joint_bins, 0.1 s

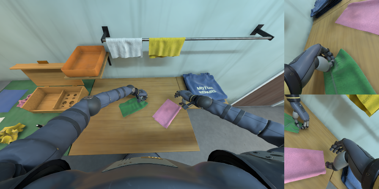R joints 17 67 -49 110 25 -30 44, 494 -298 942, 18 6 -98, 94 28 19, 45, tips 15 17 124, 21 77 126, 4 77 125, -12 77 122, -27 79 110. L joints 56 4 -94 39 96 -30 -40, 589 -32 813, -1 3 -100, -46 89 3, 1, tips 16 -45 119, 21 -60 123, 4 -64 123, -12 -62 122, -28 -64 109. Torso joints 853. Base. Head -3 54. Camera 123 -4 1554, 58 -3 -81, -5 -100 0

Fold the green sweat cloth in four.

128 128 128 128 128 128 128 122 128 128 128 128 128 128 128 128 128 128 128 128 128 128 128 128 129 127 131 127 129 130 0 128 128 128 128 128 128 128 128 128 128 128 128 128 128 128 128 128 128 128 128 128
